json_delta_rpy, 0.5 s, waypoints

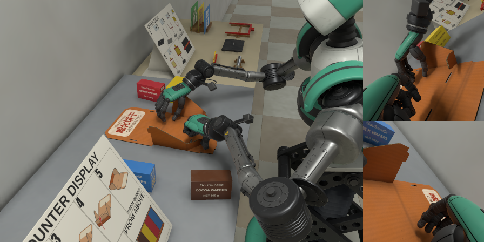R 570 -65 23, 21 17 -96, 74 62 27, 28, tips 15 26 124, 21 68 125, 4 69 125, -12 68 121, -28 71 109. L 442 39 28, 26 -25 -93, -66 66 -37, 29, tips 16 -16 107, 16 -77 108, 6 -44 74, -10 -41 66, -21 -39 60. Base. Camera 271 911 683, 21 -81 -55, -97 -24 -1

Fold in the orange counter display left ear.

{"right": {"position": {"x": -0.1, "y": 0.1, "z": -13.6}, "rotation": {"roll": 0.0, "pitch": 0.3, "yaw": 0.0}, "grip": 0.43, "thumb": {"thumb_x": 0.6, "thumb_y": -13.1, "thumb_z": 1.7}, "index": {"index_x": 0.0, "index_y": 0.2, "index_z": 0.0}, "middle": {"middle_x": 0.0, "middle_y": 0.2, "middle_z": 0.1}, "little": {"little_x": 0.1, "little_y": -0.1, "little_z": 0.0}}, "left": {"position": {"x": 56.7, "y": -20.3, "z": 8.9}, "rotation": {"roll": 0.0, "pitch": 0.1, "yaw": 8.1}, "grip": 0.29, "thumb": {"thumb_x": 0.3, "thumb_y": -0.1, "thumb_z": -0.1}, "index": {"index_x": -0.1, "index_y": 0.1, "index_z": -0.4}, "middle": {"middle_x": 0.0, "middle_y": 0.0, "middle_z": 0.1}, "ring": {"ring_x": 0.0, "ring_y": 0.0, "ring_z": 0.1}, "little": {"little_x": 0.2, "little_y": 0.0, "little_z": 0.1}}, "base": {"forward": 0.0, "left": -0.2, "turn_left": 0.0}}
